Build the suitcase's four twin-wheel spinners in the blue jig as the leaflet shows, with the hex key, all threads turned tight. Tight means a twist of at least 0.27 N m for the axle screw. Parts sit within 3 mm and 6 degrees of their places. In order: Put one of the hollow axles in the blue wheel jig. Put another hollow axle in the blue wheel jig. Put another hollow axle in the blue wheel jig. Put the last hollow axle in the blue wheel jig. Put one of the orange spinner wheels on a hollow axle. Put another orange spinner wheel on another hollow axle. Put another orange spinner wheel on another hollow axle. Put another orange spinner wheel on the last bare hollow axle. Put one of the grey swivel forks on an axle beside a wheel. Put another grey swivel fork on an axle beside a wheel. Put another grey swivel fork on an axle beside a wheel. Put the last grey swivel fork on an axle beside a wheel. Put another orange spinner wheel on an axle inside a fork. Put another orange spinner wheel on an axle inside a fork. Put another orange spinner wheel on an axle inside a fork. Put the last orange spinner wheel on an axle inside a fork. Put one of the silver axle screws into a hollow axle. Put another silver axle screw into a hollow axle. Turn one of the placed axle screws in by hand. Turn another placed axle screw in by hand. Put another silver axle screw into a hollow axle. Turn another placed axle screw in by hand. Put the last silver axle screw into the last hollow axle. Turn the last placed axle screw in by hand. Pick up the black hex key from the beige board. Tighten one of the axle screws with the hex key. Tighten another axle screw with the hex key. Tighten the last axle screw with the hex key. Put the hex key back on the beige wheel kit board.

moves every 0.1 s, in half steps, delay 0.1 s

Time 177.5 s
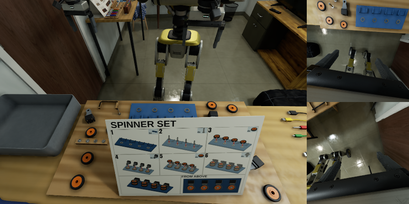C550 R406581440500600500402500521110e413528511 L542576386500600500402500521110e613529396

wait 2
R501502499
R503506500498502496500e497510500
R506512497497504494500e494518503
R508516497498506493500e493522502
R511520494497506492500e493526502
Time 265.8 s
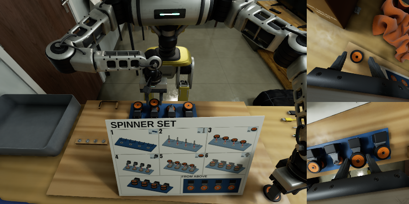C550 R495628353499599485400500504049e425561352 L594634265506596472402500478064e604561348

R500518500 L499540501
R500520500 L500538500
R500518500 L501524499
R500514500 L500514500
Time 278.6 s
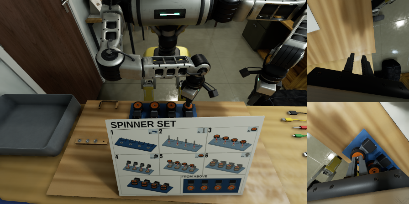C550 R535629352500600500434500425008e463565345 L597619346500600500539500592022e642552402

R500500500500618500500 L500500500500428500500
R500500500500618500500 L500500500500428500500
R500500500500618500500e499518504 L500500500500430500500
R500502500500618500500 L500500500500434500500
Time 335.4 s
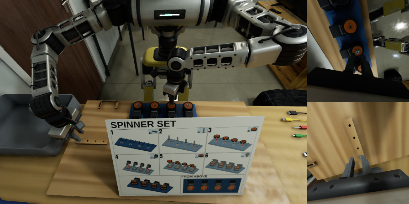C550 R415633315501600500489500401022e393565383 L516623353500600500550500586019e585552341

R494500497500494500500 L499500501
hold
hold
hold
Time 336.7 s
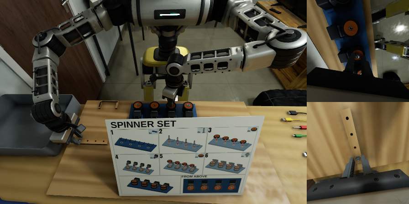C550 R413640314500600500496500400022e394567381 L515628353499600500546501589019e583554340

hold
hold
hold
R500500500500500500478 L500500500500500500489
hold
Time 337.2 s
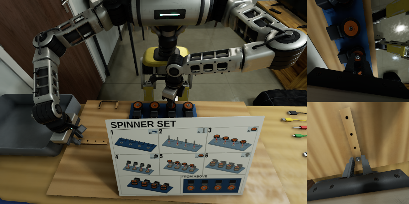C550 R413640314500600500496500400022e394567381 L515629353499600500546501589019e583554340

hold
hold
R500498500 L500500500500518500500
R500496500 L500500500500550500497
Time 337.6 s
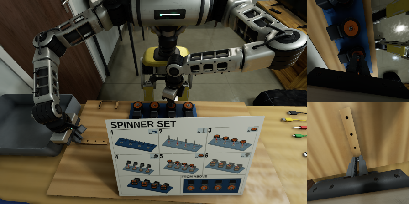C550 R413640314500600500496500400009e394567381 L515629352499600500546501589009e583554340

R500490500 L500500500499580499505
R500484500 L500500500499602499500
R501476501500498500500 L500500500497614500500
R503468503500494500500 L500500500499618501500
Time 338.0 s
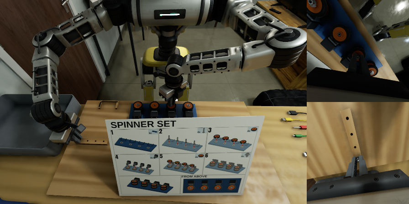C550 R413639314500600500496500400009e394566382 L515629353500600500579501562009e583553340

R507464507500486500500 L500500500499620501500e496482499
R512464514500476500500 L500500500497620500500
R522468520500462500500 L500500500497618500500
R529474527500448500500 L500500500500618500500
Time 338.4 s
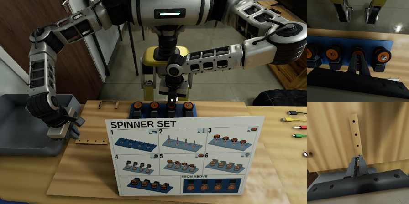C550 R414631316500600500506500400009e392563383 L515629353499600499595501469009e582550340

R535482533500438500500 L500500500500620500500
R538488538501432499500 L500500500499620501500
R540490540501428499500 L499500501499618501500e494484500
R541490538500426500500 L499500501499618501500
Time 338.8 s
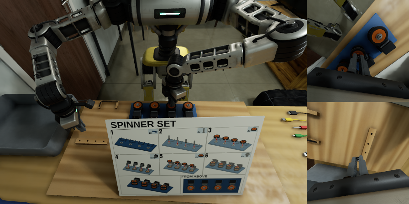C550 R421627322500600499548500412009e390561387 L515629353498600500537500407009e581548340

R541490538500426500500e495492509 L500500500497620500500
R541490538500426500500e495488509 L500500500499620499500
R540490540501428499500 L500500500500618500500
R540490540501428499500 L500500500500618500500
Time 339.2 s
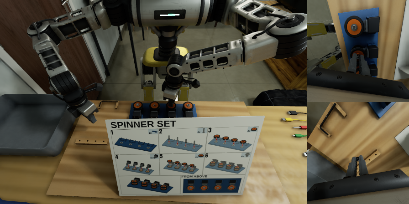C550 R430624331500600499587500450009e389560390 L515629353499600500453499412009e580545340

R543490539500426500500 L500500500499618501500
R541490541500426500500 L500500500499620501500e494488500
R540492540500426500500 L500500500500620500500
R540492540501428499500 L500500500499618499500
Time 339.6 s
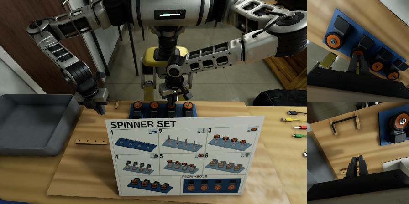C550 R439622339500600499600500502009e388560391 L515629353499600501402499479009e579543340

R541492538503428500500 L500500500499618501500
R540490537500430500500 L500500500499620501500
R535490533500438500500 L500502500500620500500e492490500
R527492527500450500500 L500502500499618499500
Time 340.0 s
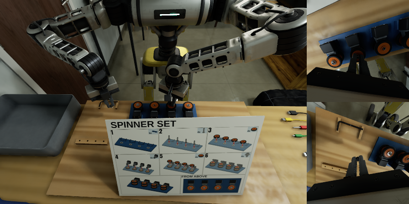C550 R447620347500600500585500553009e389560390 L515629353499600501421499562009e578542340

R521496519500464500500 L500500500500610500500
R513498512500476500500 L500500500500598500500
R507498507501486499500 L500500500500568500500
L500500500500532500500
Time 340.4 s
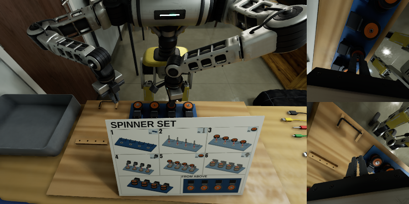C550 R452619352500600500566500575009e389560388 L515629353500600501489499599009e577541340

R500500500500500500500
hold
R500500500
L500500500500482500510
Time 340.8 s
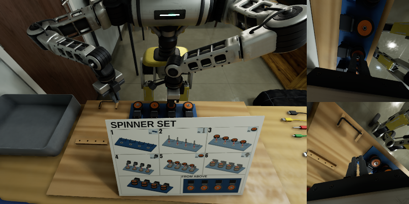C550 R452619352501600500564500577009e389560388 L515629353501600501504499600009e577541340

L500500500500450500500
L500500500500418500500e500500500
L500500500500396500500
L500500500500386500500
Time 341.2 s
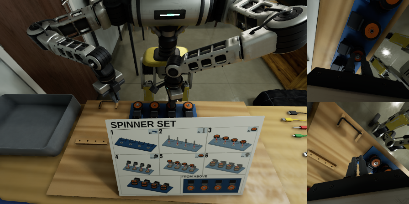C550 R452619352501600500564500577009e389560388 L515629353500600501470499596019e577541340

L500502500500382500500
L500500500501380499500e503504500
L500500500501380499500
L500500500500380500500
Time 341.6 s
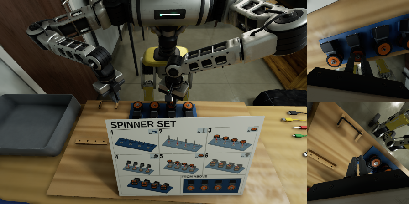C550 R452619352501600500564500577009e389560388 L515629353500600501409499540019e578542340

L500500500500380500500
L500500500500380500500e506504500
L500500500500382500500
L500500500500382500500
